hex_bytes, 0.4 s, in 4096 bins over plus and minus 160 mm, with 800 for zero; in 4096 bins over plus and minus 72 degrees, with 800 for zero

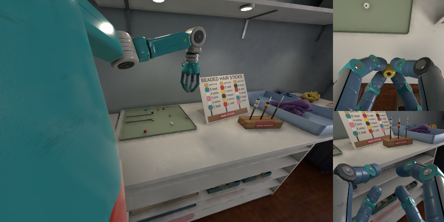R 223 259 14, 44 0 90, 65 70 -31, 30, tips 0 -22 123, 22 0 123, 0 21 123, -22 0 123. L 112 162 535, 1 100 1, 50 -1 87, 12, tips 0 12 123, 12 0 123, 0 -13 123, -14 0 123. Base. Head 58 28. Camera 407, 0 47 88, 100 0 0

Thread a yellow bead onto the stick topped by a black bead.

801805807800800800C458008008008008008008008008008008008007EC810801800800800FFF800800800800800800800800800800800800C357DE771800800
